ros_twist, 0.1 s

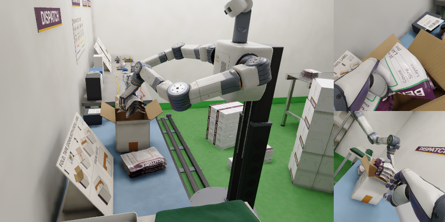R 533 -362 233, 15 58 -80, 19 78 60, 16, tips 15 31 124, 21 62 126, 4 62 125, -12 63 122, -28 65 109. L 580 -110 212, -18 1 -98, -98 0 18, 32, tips 16 -20 125, 21 -69 126, 4 -66 125, -13 -62 122, -28 -64 109. Base. Camera 655 1118 702, -21 -90 -38, -98 21 3

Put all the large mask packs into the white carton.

right_twist: {linear: {x: 0.000, y: 0.000, z: 0.000}, angular: {x: 0.00, y: 0.00, z: 0.00}}
right_gripper: {position: 0.016}
right_thumb: {thumb_x: 0.000, thumb_y: 0.000, thumb_z: 0.000}
right_index: {index_x: 0.000, index_y: 0.000, index_z: 0.000}
right_middle: {middle_x: 0.000, middle_y: 0.000, middle_z: 0.000}
right_ring: {ring_x: 0.000, ring_y: 0.000, ring_z: 0.000}
right_little: {little_x: 0.000, little_y: 0.000, little_z: 0.000}
left_twist: {linear: {x: 0.001, y: 0.002, z: -0.212}, angular: {x: 0.00, y: 0.00, z: 0.00}}
left_gripper: {position: 0.017}
left_thumb: {thumb_x: 0.000, thumb_y: 0.000, thumb_z: 0.000}
left_index: {index_x: 0.000, index_y: 0.000, index_z: 0.000}
left_middle: {middle_x: 0.000, middle_y: 0.000, middle_z: 0.000}
left_ring: {ring_x: 0.000, ring_y: 0.000, ring_z: 0.000}
left_little: {little_x: 0.000, little_y: 0.000, little_z: 0.000}
cmd_vel: {linear: {x: 0.000, y: 0.000}, angular: {z: 0.00}}
